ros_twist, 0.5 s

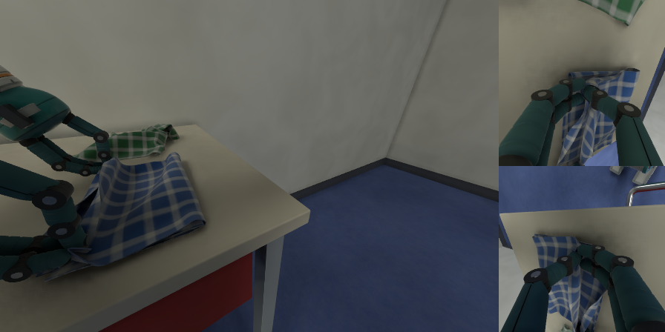R 305 188 835, 24 -43 -87, -44 75 -49, 0, tips 0 -10 146, 12 3 146, -12 3 147. L 489 294 836, 25 -43 -87, 43 -76 49, 0, tips 0 10 145, 12 -3 147, -12 -3 146. Base. Head 0 26. Camera 192 1 976, 90 0 -44, 0 -100 0

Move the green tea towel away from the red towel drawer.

right_twist: {linear: {x: -0.002, y: 0.006, z: 0.002}, angular: {x: 0.33, y: 0.19, z: 0.00}}
right_gripper: {position: 0.032}
right_thumb: {thumb_x: 0.000, thumb_y: -0.048, thumb_z: 0.007}
right_index: {index_x: 0.000, index_y: 0.049, index_z: 0.004}
right_middle: {middle_x: 0.000, middle_y: 0.055, middle_z: 0.006}
left_twist: {linear: {x: 0.000, y: 0.007, z: 0.002}, angular: {x: 0.33, y: 0.19, z: 0.00}}
left_gripper: {position: 0.032}
left_thumb: {thumb_x: 0.000, thumb_y: 0.048, thumb_z: 0.009}
left_index: {index_x: 0.000, index_y: -0.054, index_z: 0.005}
left_middle: {middle_x: 0.000, middle_y: -0.050, middle_z: 0.007}
cmd_vel: {linear: {x: 0.000, y: 0.000}, angular: {z: 0.000}}
head: {pan: 0.00, tilt: 0.00}
